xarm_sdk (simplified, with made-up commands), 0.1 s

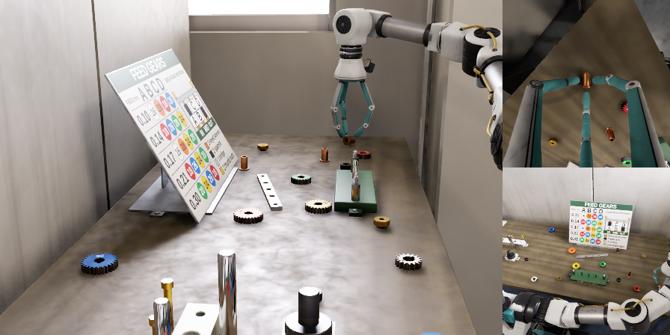R 420 -755 926, 0 0 -100, -31 95 0, 30, tips 0 -22 199, 18 11 199, -18 11 199. Base. Camera 429 957 1324, 14 -95 -28, -99 -15 -1
arm.set_servo_cartesian([419.6, -755.5, 926.1, -179.9, -0.1, -161.7])
arm.set_gripper_position(147)
arm.move_thumb(0.0, -22.3, 199.3)
arm.move_index(18.2, 10.6, 199.1)
arm.move_middle(-18.2, 10.8, 199.1)
base.move(0.0, 0.0, 0.0)

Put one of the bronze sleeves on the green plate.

arm.set_servo_cartesian([419.5, -755.1, 908.6, -180.0, -0.1, -161.6])
arm.set_gripper_position(149)
arm.move_thumb(0.0, -22.6, 199.3)
arm.move_index(18.8, 11.1, 199.1)
arm.move_middle(-18.7, 11.4, 199.1)
base.move(-0.1, -0.2, 0.0)
